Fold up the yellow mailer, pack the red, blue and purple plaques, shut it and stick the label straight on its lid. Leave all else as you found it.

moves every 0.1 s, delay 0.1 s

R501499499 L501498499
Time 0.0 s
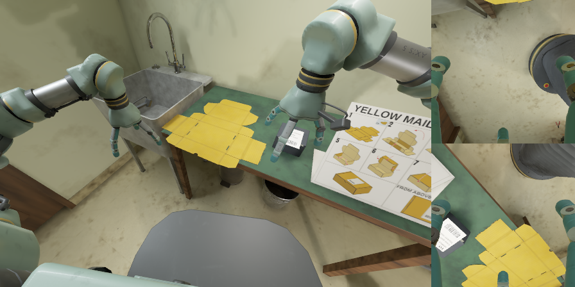C546 R548574323500600500401500514142t500418647i571541647m429541647e609534294 L428600349500600500599500486142t500582647i571459647m429459647e378552301 E507546

E491498
E467494
E434488
E400482
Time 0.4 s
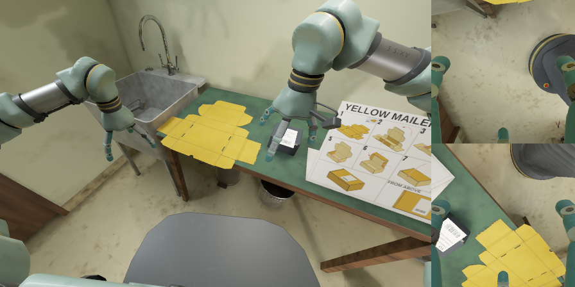C545 R542574326500600500400500507142t500418647i571541647m429541647e604534301 L420600344500600500600500493142t500582647i571459647m429459647e373552292 E504545

E374478
E361475
L501499499 E363476
E379478
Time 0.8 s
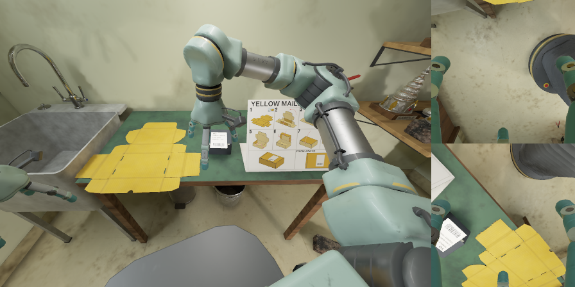C540 R488576334500600500410500457142t500418647i571541647m429541647e555536343 L373602289500600500590500543142t500582647i571459647m429459647e358554221 E474540

L501499499 E409484
E445490
hold
hold
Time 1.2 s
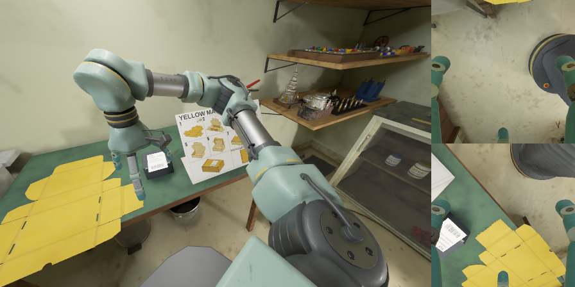C536 R449578322500600500432500427142t500418647i571541647m429541647e508538355 L359604238500600500568500573142t500582647i571459647m429459647e370556169 E452536

hold
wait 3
E503501
E521504
E551510
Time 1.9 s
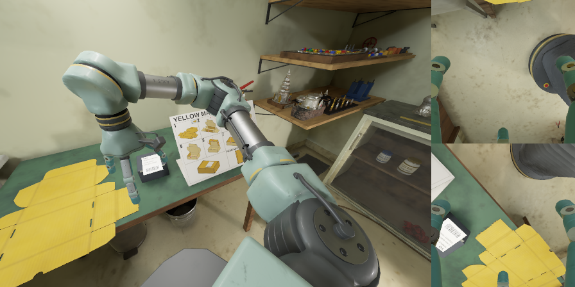C536 R448578321500600500433500426142t500418647i571541647m429541647e506538355 L358604235500600500567500574142t500582647i571459647m429459647e371556167 E451536

E585517
E610522
E619524
E608522
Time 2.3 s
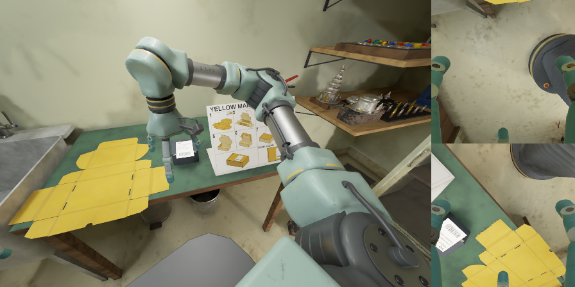C539 R476577332500600500415500447142t500418647i571541647m429541647e542537348 L366603275500600500585500553142t500582647i571459647m429459647e359555205 E468539

E581516
hold
hold
hold
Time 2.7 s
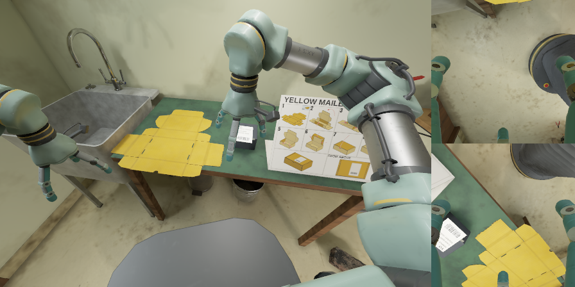C544 R518575333500600500401500484142t500418647i571541647m429541647e584535323 L395601322500600500599500516142t500582647i571459647m429459647e362553261 E490543

hold
hold
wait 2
B501502499
B503509494
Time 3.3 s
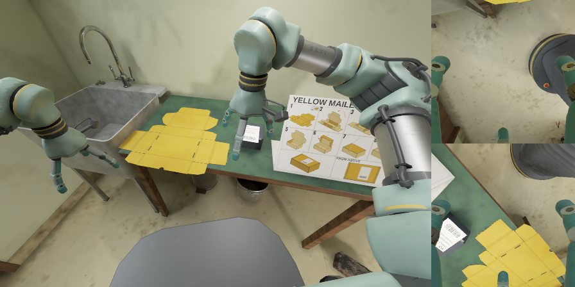C544 R520575333500600500401500486142t500418647i571541647m429541647e587535321 L397601325500600500599500514142t500582647i571459647m429459647e363553264 E491543

R500499499 B506520486
B509531478
B513541472
B516549467
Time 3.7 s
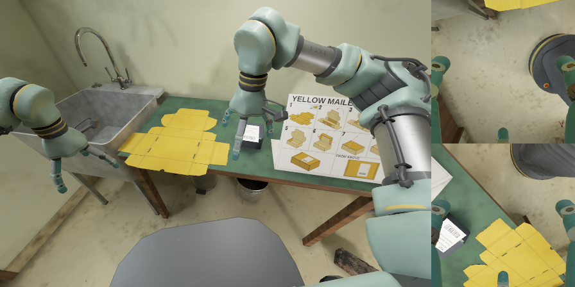C544 R520575333499600500401499486142t500418647i571541647m429541647e585535322 L396600325500600500599500514142t500582647i571459647m429459647e361553264 E491543

B519556462
B520560458
B521563456
B521563456
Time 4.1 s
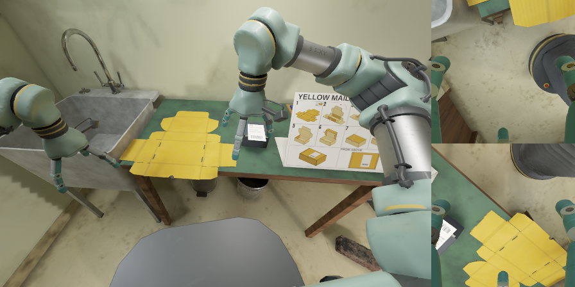C544 R520575333500600500401500486142t500418647i571541647m429541647e586535322 L397601325500600500599500514142t500582647i571459647m429459647e362553265 E491543

B521562458
B520558460
B518553464
B515545469
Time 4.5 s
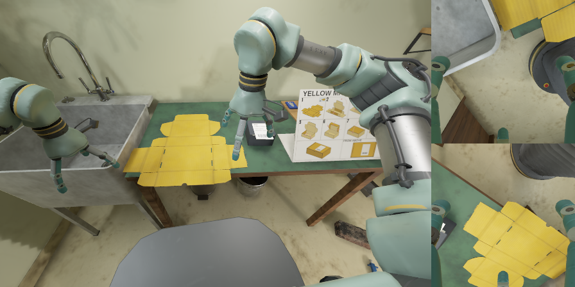C544 R520575333500600500401500486142t500418647i571541647m429541647e587535321 L397601325500600500599500514142t500582647i571459647m429459647e363553264 E491543

B511536475
B508526481
B505515489
hold
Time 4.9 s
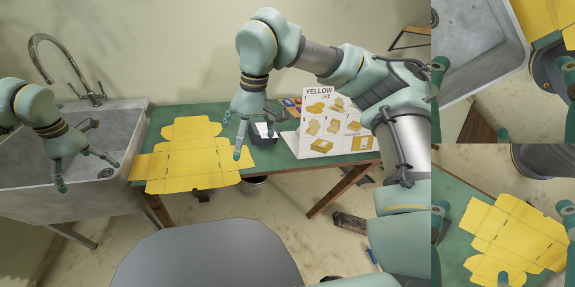C544 R521575332500600500401500486142t500418647i571541647m429541647e589535321 L398601325500600500599500514142t500582647i571459647m429459647e364553264 E491543

hold
hold
hold
hold
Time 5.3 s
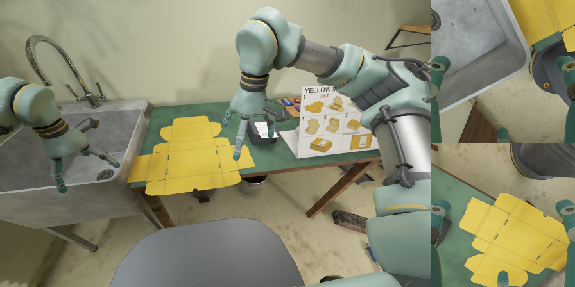C544 R521575333500600500401500486142t500418647i571541647m429541647e587535321 L397600325500600500599500514142t500582647i571459647m429459647e362553264 E491543

hold
hold
hold
hold
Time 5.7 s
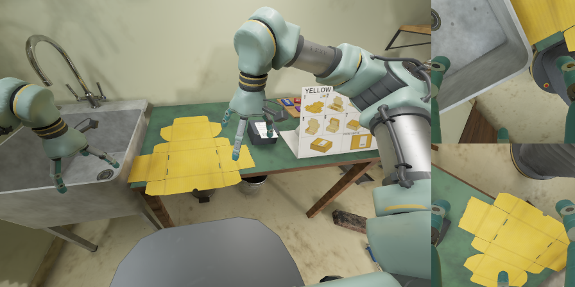C544 R520575333500600500401500486142t500418647i571541647m429541647e587535321 L397601325500600500599500514142t500582647i571459647m429459647e363553264 E491543

R494507503500496500500 L506498504499493497500t500499501i498501501m502501501
R484516508500492500500 L511497511498485494500t500491503i488507504m512507504
R469531516500486500500 L519496520496472489500t500497500i497502500m503502500
R458541522500481500500 L525496527494462485500t500497499i498501499m502501499
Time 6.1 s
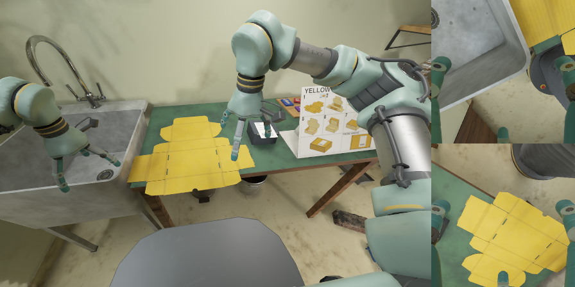C544 R518577334500600500402500483142t500418647i571541647m429541647e585536322 L398601326503600499598497520142t500580648i568461648m432461648e363553266 E491543

R451548526500478500500 L528495531493454481500t500500498i501499498m499499498
R449551527501477500500 L530495532492450480500t500498499i499501499m501501499
R449552527501477501500 L531495531492449479500t500496499i497502499m503502499
R451552526501477501500 L532495531492449479500t500495500
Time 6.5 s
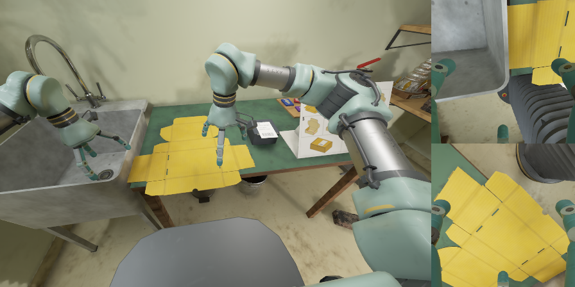C544 R504591342501600499408500461142t500418647i571541647m429541647e571543327 L407599335522597497576484563135t500576647i565462647m435462647e368558273 E491543

R459552521501481501500 L532495531493449479500t500496500i496502500m504502500
R469552516501485501500 L532495531492450480500t500497500i496502500m504502500e516536514
R482545509 L532496531489453480500t500497500i496503500m504502500e519533517
R492535504 L533498532485456479500t500494500i496502500m504502500
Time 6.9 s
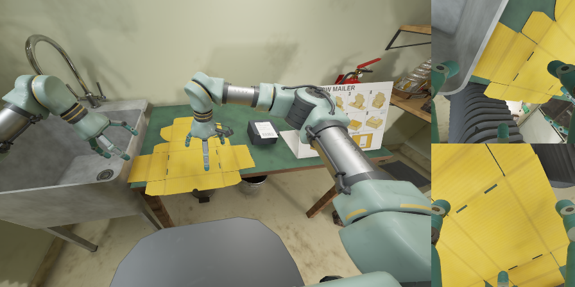C544 R489609350501600500419500441142t500418647i571541647m429541647e557552330 L418598346543590508526479594124t500571647i560465647m440465647e372568278 E491543

R499521501 L533501533479460477500t500497500i496502500m504502500
L532503533474463475500t500494500i496502500m504503500
R501502499500500500500 L532504533471464473500t500498500i496503500m504503500
L532505532470464471500t500494500i496503500m504503500
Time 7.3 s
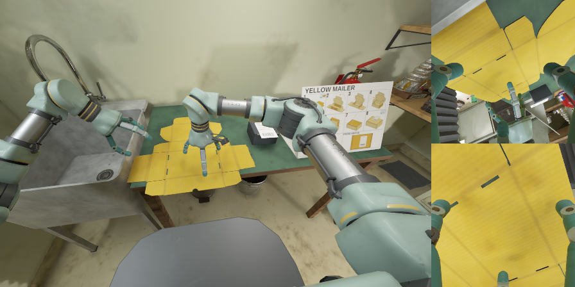C544 R487618351500600500421500438142t500418647i571541647m429541647e555558330 L429598357559579514476500597114t500565647i556468647m444468647e380577284 E491543

L532505532469464471500i495503500m505502500
L532506532469464470500t500494500i495502500m505502500
L532505532469465471500i495502500m505502500
L532505530471466472500t500495500i495503500m504503500e536532511
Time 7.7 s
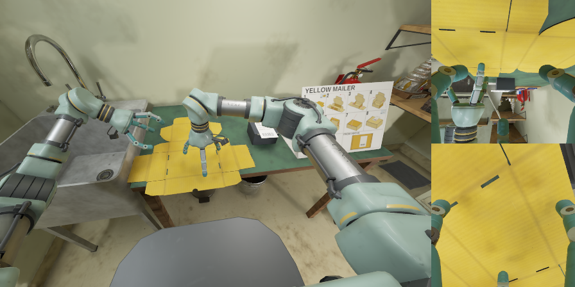C544 R487618351500600500421500438142t500418647i571541647m429541647e554558330 L439600368576563517448544573102t500559647i551471646m449471646e391585291 E491543

L528504525475471477500t500493500i496503500m504503500e533528508
L522504519481478482500t500498500i497502500m504502500
L513501512488486489500t500499500i498501500
Lt500499500
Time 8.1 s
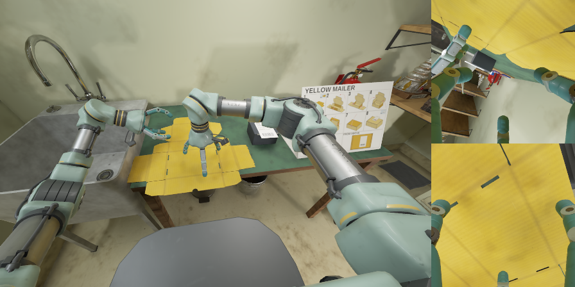C544 R487618351500600500421500438142t500418647i571541647m429541647e554558330 L449601377584547528446576537090t500553647i546474646m454474646e401594293 E491543

Lt500499500i495503500m504503500
Lt500490499i486508498m514508498
Lt500499500i501500500m499500500
Li504497500
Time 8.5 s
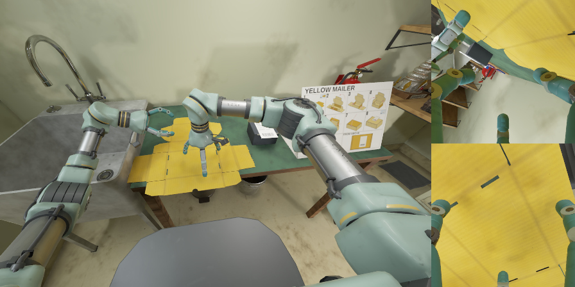C544 R487618351500600500421500438142t500418647i571541647m429541647e554559330 L450602379584544530448580529080t500551646i540477646m460477646e403596294 E491543

Li507496501
L502498498m497498500
R501498498 L502497497
R502497498 L502497497
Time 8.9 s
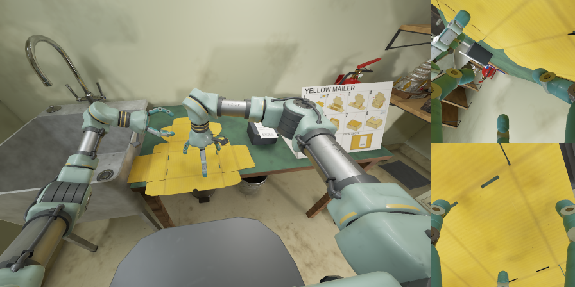C544 R487618351500600500421500438142t500418647i571541647m429541647e554559330 L450602379584544530448580529086t500551647i544475647m456475646e403596294 E491543

hold
hold
hold
R497508498 Lt500499500i499500500m501501500
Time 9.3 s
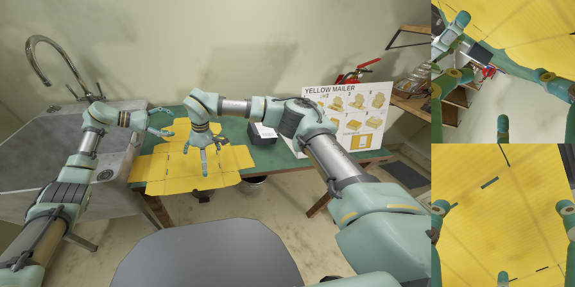C544 R487618351500600500421500438142t500418647i571541647m429541647e555558330 L450601379584544530448580529086t500551647i544475647m456474646e402596293 E491543

R494517498500499500500 Lt500494500i493504500m507504500
R493526497 L501499498t500497500i497502500m503502500
R494529498 L501499497t500490499i488507498m513507498
R497526498 Lt500476495i472516492m528516492
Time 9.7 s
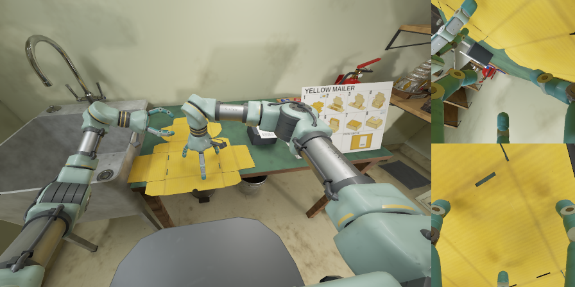C544 R485624350500600500422500438142t500418647i571541647m429541647e553561330 L450601379584544530448580529077t500547647i540477647m460477646e403596293 E491543

R499520498 L501499497t500498500i498501500m501501500
R500511499 L501499497t500504501m493496502
R502510498500500500500 L500499497t500505502i509495503m491495503
R505509492 Lm498499501
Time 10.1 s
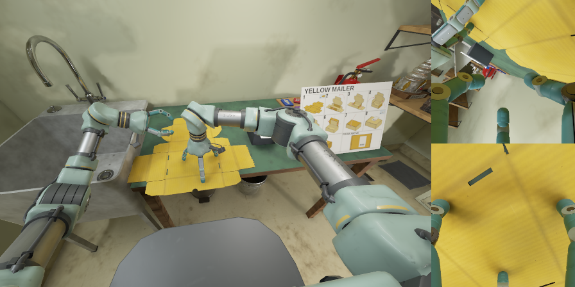C544 R484628351500600500422500438142t500417646i572541646m429541647e552565330 L450601379584544531447580529062t500541646i533481646m467481646e402597294 E491543

R509509485 L500500499
R516509474t500502501
R524509467 L501499498
R534509466m502501501
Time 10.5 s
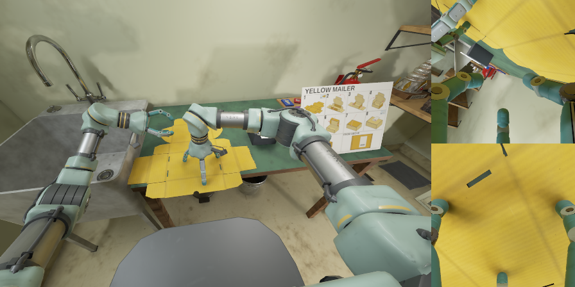C544 R487628347500600501422500438142t500416646i570541647m427540646e555565330 L450602378584544530448580529060t500538646i533481646m467481646e402597293 E491543

R541508471499501500500t500504502m504501502
R546508478
R548508485m506500502
R543508490t500504501i501499500m506499502
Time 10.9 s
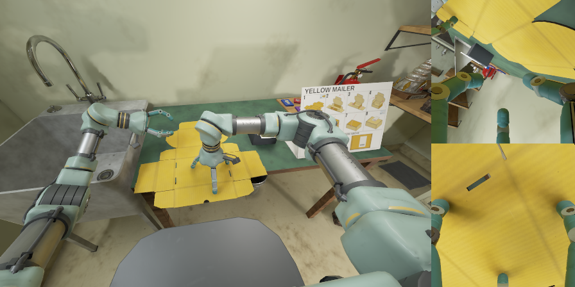C544 R498628339500600503422502438142t500417646i570542646m426543646e566566329 L450602378584544530448580529060t500538646i533481646m467481646e402597293 E491543

R536508494t500504501m507498502
R525508496i501498500
Rm507496503
Ri500497501m507495503
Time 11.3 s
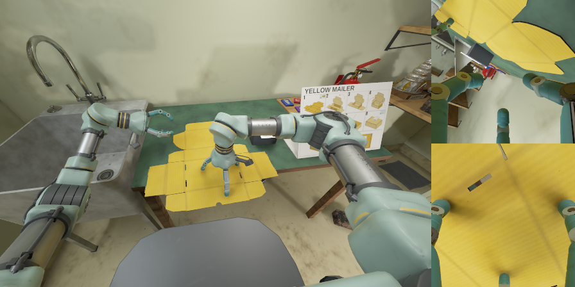C544 R507628338500600503422502438142t500418646i572542646m428545645e576566327 L450602378584544530448580529060t500538646i533481646m467481646e402597293 E491543

Rm507494503
Rm507493503
Ri499497501m507492504
Ri499496501
Rm507492504
Ri499496501m507492504 L503499500
Rt500503502m507491504
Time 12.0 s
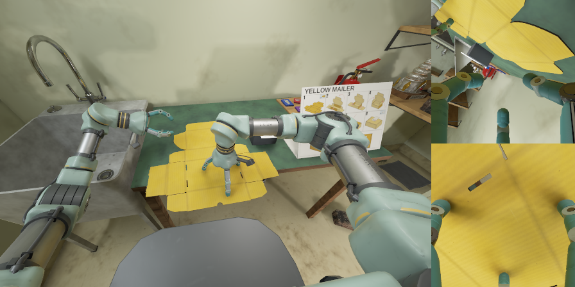C544 R508628338500600503422502437142t500418646i572542646m428543646e578566327 L450602378584544530448580529060t500538646i533481646m467481646e402597293 E491543

Ri499496501
Rm508491504
Ri499496501
Rm508491504
Ri498496501
R505508499497501500500 L501502499
R504506499497500500500i498496502m509491505 L500509498500499500500
R503505499499499500500t500504501 L499520496
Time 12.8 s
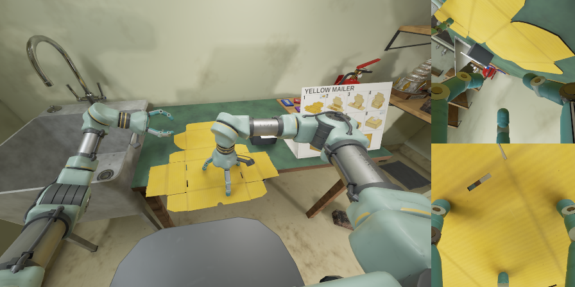C544 R508628337500600503422502437142t500418647i571541646m428542646e578566327 L451602378584544530448580529060t500538646i533481646m467481646e403597293 E491543

R502503498502498501500 L498530494500498500500
R501502497506498502500m509491504 L497533494500497500500
R502502496510499502500 L498530494
R502502496513499502500 L499521495
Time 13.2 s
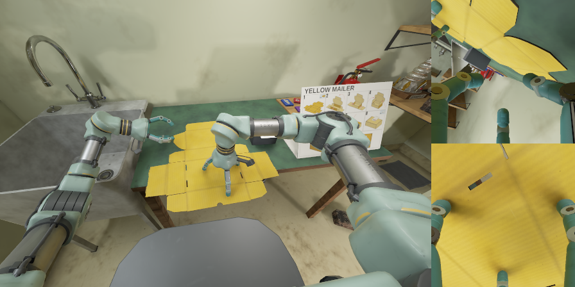C544 R507628337499600505423502436142t500419647i572541647m429539648e578566326 L449610377584544532447580528060t500538646i533481646m467481646e402602290 E491543

R503502495515500502500i497496501m507496502 L500512496500499500500
R503501496514500502500t500502500m506497502
R503501496512500502500m506498501
R503501498508500501500m504500501 L505499500
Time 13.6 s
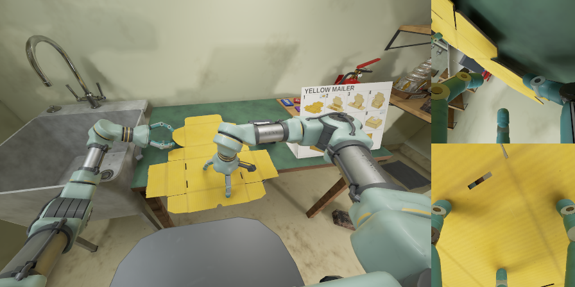C544 R507628336496598520423510437142t500419647i571541646m432536648e580566326 L449616376583544533447580527060t500538646i533481646m467481646e402605287 E491543

R502501498 L512499501
Rt500500501m502501501 L524499503501500499500
Ri497497502m501502500 L535499504501500498500
R502501500499500500500m500503500 L539499505501500497500
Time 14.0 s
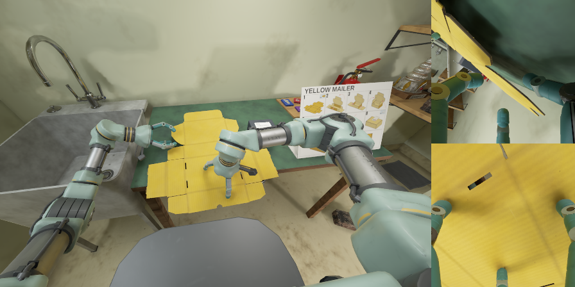C544 R508628336495596527423513438142t500420647i571540646m433537649e580566325 L452616376583544534447580527060t500538646i533481646m467481646e404606288 E491543

R502502501496500499500m500504499 L536498505501500498500e525508508
R501502502492500498500t500499500m499504499 L526498503
R501503503487499497500m498503499 L515498501
R501503504483500497500t500499499m498503499
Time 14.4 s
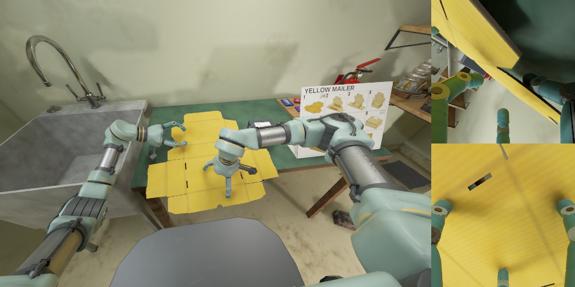C544 R508628336496597523423512437142t500419648i571541647m432539648e580566326 L463616378584541534449581528060t500538646i533481646m467481646e410609290 E491543

R501504504480500496500t500499499m498503499
R500506504479500496500t500498499m498503499 L502496498501500500500
R500508504480499496500t500498499m497503498 L504491496502501500500t500499500
R500509502484499497500i498498501 L505482490505503502500t500498500
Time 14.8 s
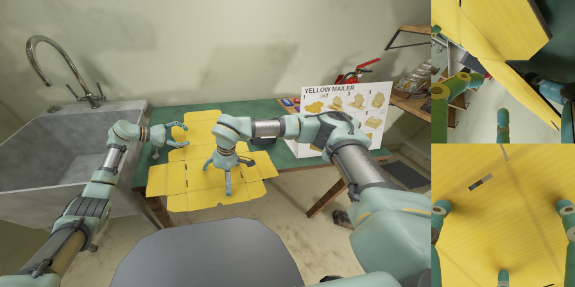C544 R508628337499600504423502436142t500419647i570540647m431540647e578566326 L464616378584541534449581528061t500540647i533481646m467481646e412609290 E491543

Ri499500500 L506474483510505504500t500496500
R501510500i502502499m498502499 L507470476515507506500t500495500
L508470470519510508500t500494499
Ri502502499 L508473466522511509500t500494499
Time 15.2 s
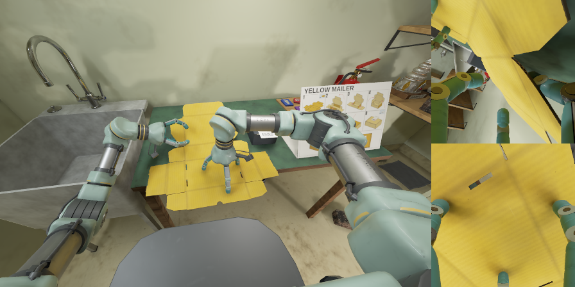C544 R507627338501600494423497436142t500417646i569539648m429541646e575565328 L466609374584541535448576538062t500541647i533481646m467481646e409610289 E491543

Rm499501500 L508477463523512510500t500493499
Rt500501501 L508482460524512510500
Rm501500501 L507486458524512510500t500494499
L506491461521511509500
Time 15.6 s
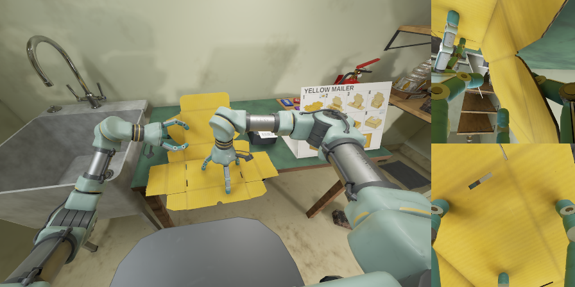C544 R507627338501600494423497436142t500417646i571541647m428542646e575565328 L468601363584541535447558562061t500539647i533481646m467481646e403612283 E491543

Rt500501501m501499501 L505495468517509507500t500495499
Rt500502501 L503497478511506505500
L502498488506504502500
Rm502498501 L501502498499500499500
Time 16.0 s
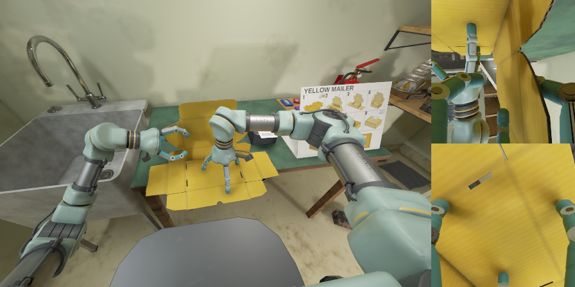C544 R507627338501600494423497436142t500417646i571541647m428542646e575565328 L469599352584541534450538577059t500537647i533481646m467481646e398614278 E491543

L501507509491496496500e510505503
L501516518482491492500t500497499
Rt500503501 L502527525473487489500
Rm503497502 L498534526465485488500t500500499
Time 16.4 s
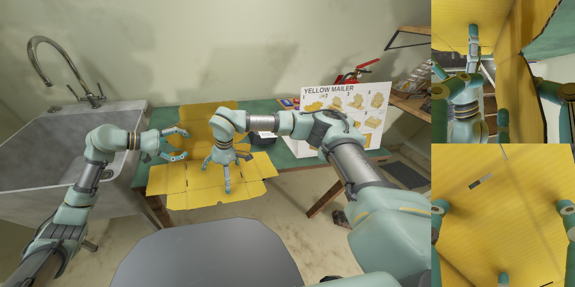C544 R507627338501600494423497436142t500417646i571541647m428542646e575565328 L469601353585540534449544574058t500535646i533481646m467481646e400615278 E491543

L491535521461485490500t500501500
L481529514461487493500
Rm503496502 L472520505465491497500t500501500
Rt500503502 L470507498474494499500t500501500
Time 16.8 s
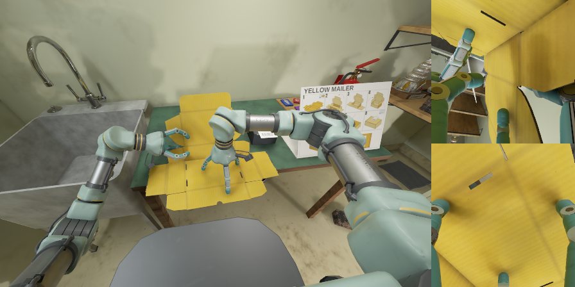C544 R507627338501600494423497436142t500417646i571541647m428543646e575565328 L467612360584544531447574541059t500536646i533481646m467481646e404616280 E491543

Rt500504502m504496502 L476493491485497500500
Rm504495502 L492482488493499501500
L511475487t500499500
L524475490
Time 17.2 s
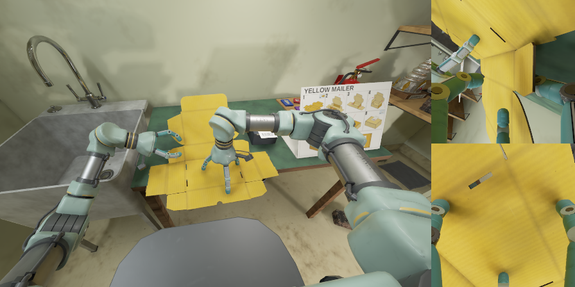C544 R507627338501600494423497436142t500417646i571541647m428542646e575565328 L459612358583550524446581520061t500539646i533481646m467481646e399611281 E491543

Rm504495503 L528480493t500498500e513502509
Rt500505502m505495503 L523487497t500497500
Rm505494503 L514493499
Lt500497500
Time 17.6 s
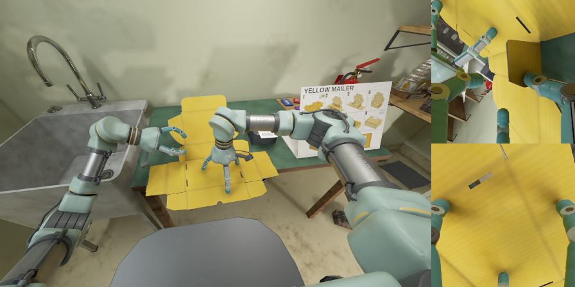C544 R507627338501600494423497436142t500417646i571541647m428542646e575565328 L467606355583550524445581520061t500539647i533481646m467481646e402611283 E491543

Rt500506502
hold
Rm506493503
Lt500499500
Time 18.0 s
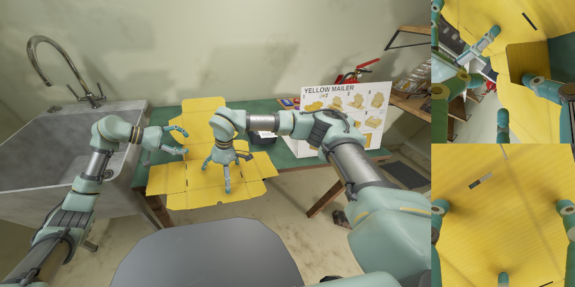C544 R507627338501600494423497436142t500417646i571541647m428542646e575565328 L468605355583550524445581520059t500537647i533481646m467481646e403611284 E491543

L501500500
hold
Rt500507502 L500501501
Rm507492503 Lt500500499
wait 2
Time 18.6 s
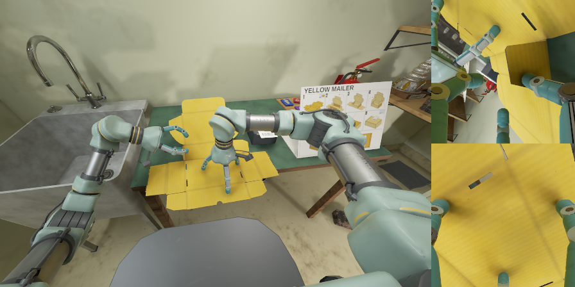C544 R507627338501600494423497436142t500417646i571541647m428542646e575565328 L468605356583550524445581520059t500537646i533481646m467481646e403611284 E491543

hold
Rt500508503m508491504
R502510500495499499500 L498500500499500499500t500502500i501499500m499499500
R502510500492499499500 L485500499496500498500t500502501
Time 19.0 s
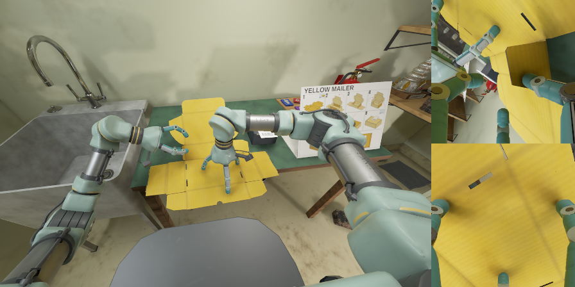C544 R507627338501600494423497436142t500417646i571541647m428542646e575565328 L468605356583550524445581520060t500537646i533481646m467481646e403611284 E491543

R502510501489499498500m508490505 L470501497492500496500t500502501
R501510503485499497500t500509504m509490505 L454501490487500494500
R501510504481499497500 L448502479484500492500
R501511505479499496500m509489505 L459503458484499491500
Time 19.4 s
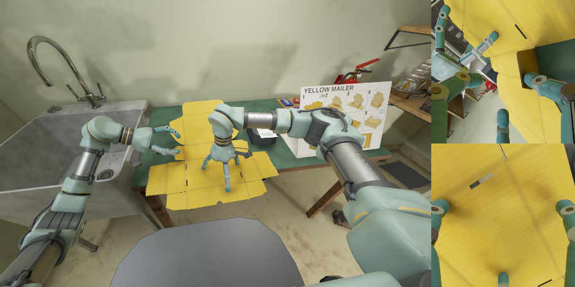C544 R507626339503599487423494436142t500417646i571541647m428542646e573564329 L458605354585549519449585512063t500540647i533480646m466480646e398610282 E491543

R501512505478499496500 L475506438486497491500e478524448
R501513505477499496500 L490508423489497491500e486536434
R501514505477498496500m508487504 L496510417492497491500e491539426
R501516505476498496500 L498513416495498491500e495536419
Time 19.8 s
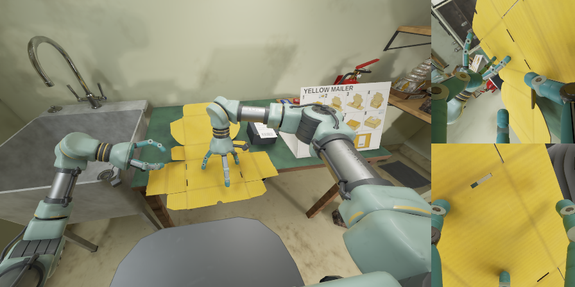C544 R507624341506595469422485440142t500418647i571541647m430544647e568563330 L449607334589542515458591498063t500540647i533480646m466480646e390615268 E491543

R501517505477497497500m507485504 L499518418498499491500e500533415
R502518504479497497500m506485504 L500529428500500490500e508529416
R502520502483497499500t500508502 L504539443501500490500
Rt500507502 L513547466501501490500
